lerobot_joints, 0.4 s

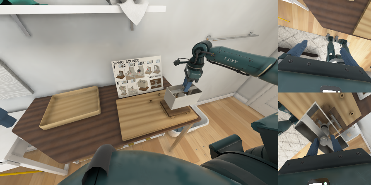R joints 93 76 -90 102 -88 93 146, 424 -410 234, 0 0 -100, 87 -50 0, 40. L joints 114 72 -80 125 -64 112 -121, 311 293 378, 0 0 -100, 0 -100 0, 110. Torso joints 462. Base. Camera 108 -26 575, 70 -23 -68, -31 -95 0
{"right_j1.pos": 93.5, "right_j2.pos": 75.6, "right_j3.pos": -89.6, "right_j4.pos": 101.7, "right_j5.pos": -88.2, "right_j6.pos": 93.5, "right_j7.pos": 145.9, "right_grip.pos": 37, "left_j1.pos": 114.2, "left_j2.pos": 72.1, "left_j3.pos": -80.1, "left_j4.pos": 124.9, "left_j5.pos": -63.6, "left_j6.pos": 111.8, "left_j7.pos": -121.4, "left_grip.pos": 100, "t1.pos": 461.9, "forward.pos": 0.0, "left.pos": 0.0, "turn_left.pos": 0.0}

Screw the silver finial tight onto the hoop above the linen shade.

{"right_j1.pos": 96.1, "right_j2.pos": 76.2, "right_j3.pos": -87.3, "right_j4.pos": 102.8, "right_j5.pos": -86.6, "right_j6.pos": 98.0, "right_j7.pos": 146.7, "right_grip.pos": 37, "left_j1.pos": 114.2, "left_j2.pos": 72.2, "left_j3.pos": -80.1, "left_j4.pos": 124.9, "left_j5.pos": -63.6, "left_j6.pos": 111.8, "left_j7.pos": -121.4, "left_grip.pos": 100, "t1.pos": 461.9, "forward.pos": 0.0, "left.pos": 0.0, "turn_left.pos": 0.0}
